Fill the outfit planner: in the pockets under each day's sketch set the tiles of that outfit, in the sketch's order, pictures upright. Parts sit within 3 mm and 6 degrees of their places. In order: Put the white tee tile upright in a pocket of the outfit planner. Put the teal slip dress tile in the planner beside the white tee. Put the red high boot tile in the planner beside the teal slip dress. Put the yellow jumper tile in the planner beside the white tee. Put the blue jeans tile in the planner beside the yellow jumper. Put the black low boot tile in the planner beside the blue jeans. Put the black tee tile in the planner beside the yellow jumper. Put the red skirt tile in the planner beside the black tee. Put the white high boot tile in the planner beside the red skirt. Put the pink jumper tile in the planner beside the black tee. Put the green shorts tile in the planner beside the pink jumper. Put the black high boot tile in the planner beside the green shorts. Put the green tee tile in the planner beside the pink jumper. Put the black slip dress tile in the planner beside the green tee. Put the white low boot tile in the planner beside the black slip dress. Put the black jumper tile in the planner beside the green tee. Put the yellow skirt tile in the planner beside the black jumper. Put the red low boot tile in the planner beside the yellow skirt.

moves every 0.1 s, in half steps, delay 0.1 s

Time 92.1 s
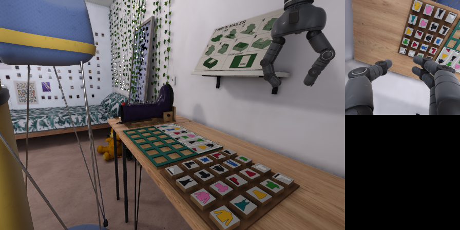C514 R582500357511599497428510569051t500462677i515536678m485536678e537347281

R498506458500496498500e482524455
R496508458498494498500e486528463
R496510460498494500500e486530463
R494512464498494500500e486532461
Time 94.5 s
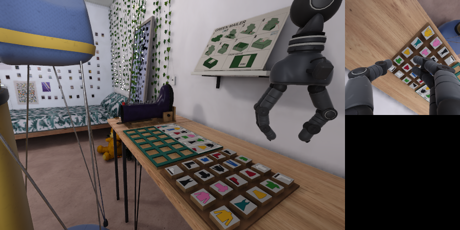C514 R568532339502600504404501526052t500462677i515536678m485536678e526395249

R485522519500482502500e510534506
R487520521500482500500e512532509
R487520521500484500500e510534506
R487518523500482502500
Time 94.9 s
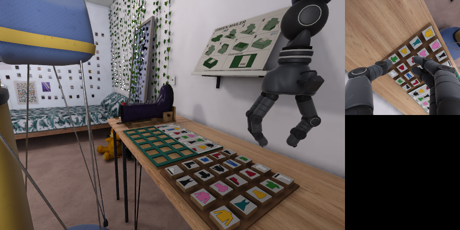C514 R565537343500600504401500513052t500462677i515536678m485536678e528403250

R489514523500482500500
R487516523500482500500
R487514523500482500500
R489512523500482500500
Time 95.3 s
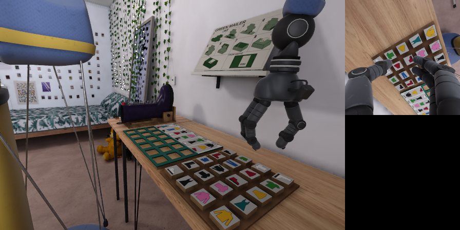C514 R563541348499600504400499499052t500462677i515536678m485536678e531408253

R491510524500482500500
R493510522500484500500
R493510522500484500500
R493508522500484500500
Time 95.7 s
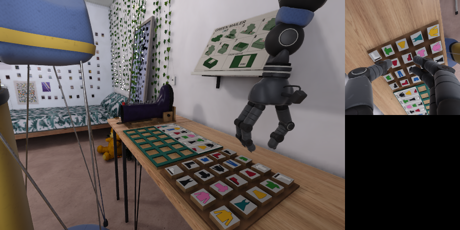C514 R562544353498600504401499486052t500462677i515536678m485536678e534414256

R493506520498484498500
R495504520498484498500
R495504520500484500500e515510515
R495504518500486500500e517498517
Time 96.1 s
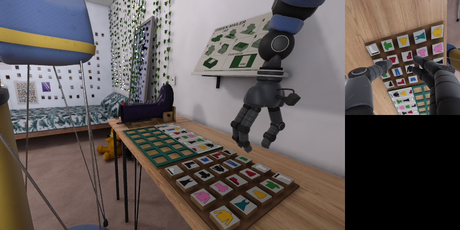C514 R561546357498600503403499475052t500462677i515536678m485536678e537418259

R495502522500484498500e517498519
R495502524498480498500e519504521
R497504524498480498500e519508523
R499502520498486498500e515506517
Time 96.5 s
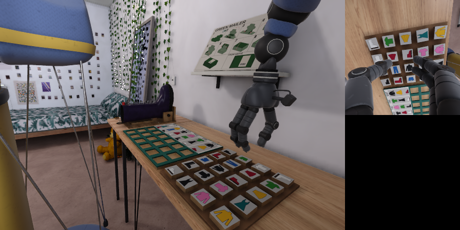C514 R561547361498600502407499464052t500462677i515536678m485536678e540419263

R499500514500488498500e509502512
R497498512500488498500
R497498512498490500500
R496498510498492500500
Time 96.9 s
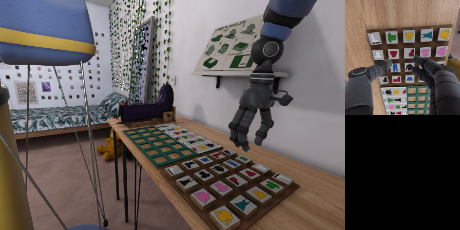C514 R561548364499600501410499456052t500462677i515536678m485536678e542420266

R498498510500492498500
R498498508500492498500
R498498508498494500500e508498510
R498498508498494500500
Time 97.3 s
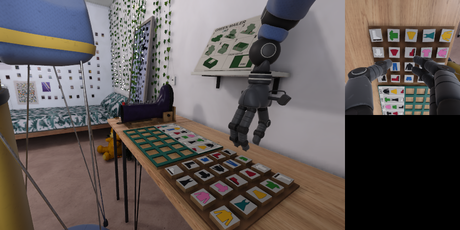C514 R561548365499600501413500451052t500462677i515536678m485536678e544420268

R498496506500494498500
R498498504500496498500
R498496502
R498496502500498500500
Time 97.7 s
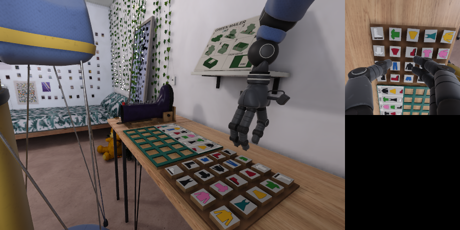C514 R562548366500600500414500448052t500462677i515536678m485536678e545420269

hold
hold
R506500506
R517504513
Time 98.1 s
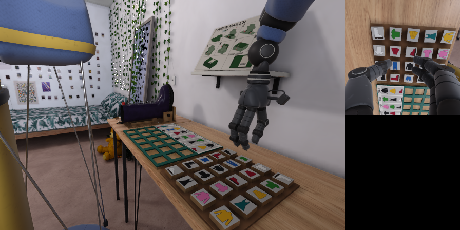C514 R562548367500600500415500448052t500462677i515536678m485536678e545420270

R535512524
R552522534
R562536541e533522555
R566548543
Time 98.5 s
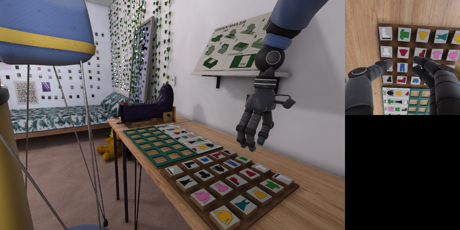C514 R573554374499600500415499448052t500462677i515536678m485536678e550425278

R560556539
R545560528500498498500
R527556517
R510548510
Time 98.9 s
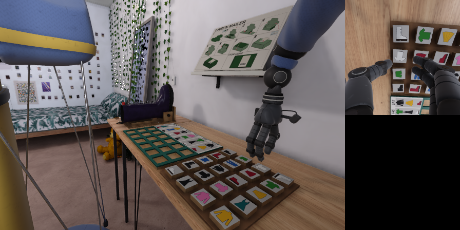C514 R584567380499600500415499447052t500462677i515536678m485536678e555431289

R502534504
R498520500
R498508500
hold
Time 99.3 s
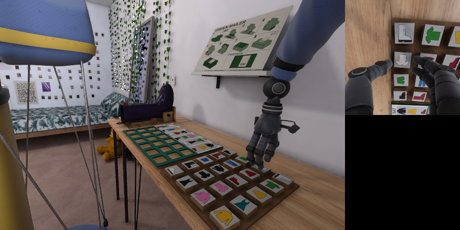C514 R585573380499600500415499447052t500462677i515536678m485536678e556434291

hold
hold
R498504498
R498510498500502498500
R498516498
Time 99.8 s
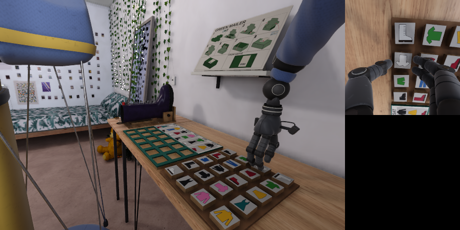C514 R585575380500600500415500447052t500462677i515536678m485536678e556435291

R498520500
R496516500
R498510500500500500500
hold
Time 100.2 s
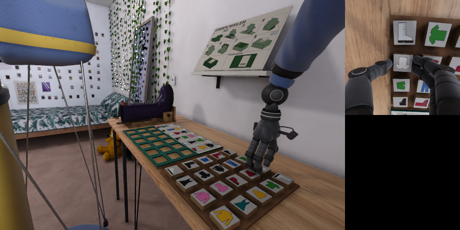C514 R585579380500600500415500448051t500462677i515536678m485536678e556437292

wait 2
Rt500505500i500495500m500496500
hold
Rt500505500m500496500
Rt500504499
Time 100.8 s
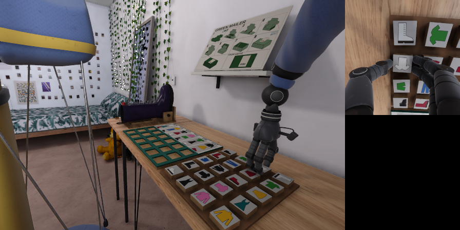C514 R585579380500600500415500448047t500465677i515534678m485534678e556437292

Rt500512497i500491498m500491498
Rt500520494i500485496m500485496
R496490500t500522493i500483495m500484495
R496478500t500522493i500482495m500483495
R490462506500502500500
R477450519500508500500m500483496
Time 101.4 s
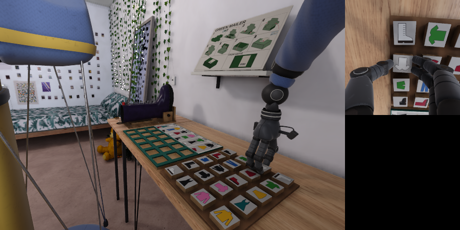C514 R585576380500600500415500448044t500466676i515533678m485533678e556435291

R456452538500514500500e509490514
R437464559500522500500
R425480572500526500500
R419492574498526502500
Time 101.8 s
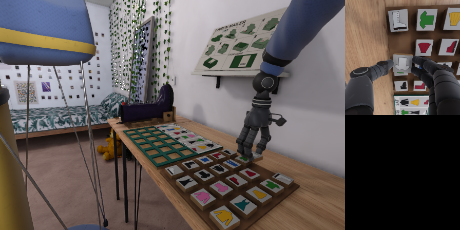C514 R575568390501600500409501459044t500466676i515533678m485533678e558435296

R419496576500528502500
R419498574500528500500
R419498572500528500500e515530565
R419496574500528502500e515528571
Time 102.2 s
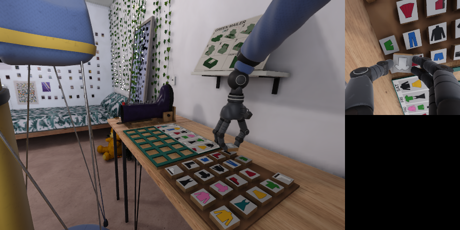C514 R558568406501600500402501479044t500466676i515533678m485533678e562442309

R421496574500526502500e513530573
R419498574500526502500e512532576
R419498574500528500500e514518585
R419496574500528500500e517502597
